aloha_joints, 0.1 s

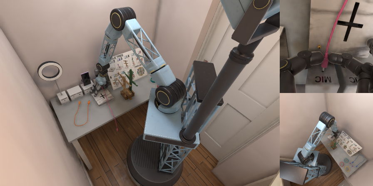R joints 37 52 8 109 -7 14 -78, 620 -303 836, 12 3 -99, 61 79 10, 7, tips 0 -17 158, 30 94 176, 0 13 160, -30 102 174. Torso joints 617. Camera 182 620 1902, 6 -66 -74, -98 -16 7
[0.652, 0.910, 0.147, 1.905, -0.114, 0.241, -1.363, 0.05, 0.000, -0.017, 0.158, 0.030, 0.094, 0.176, 0.000, 0.013, 0.160, -0.030, 0.102, 0.174, 0.617]

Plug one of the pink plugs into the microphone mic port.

[0.653, 0.912, 0.147, 1.895, -0.115, 0.249, -1.364, 0.00, 0.000, -0.012, 0.155, 0.030, 0.094, 0.176, 0.000, 0.003, 0.155, -0.030, 0.107, 0.170, 0.617]
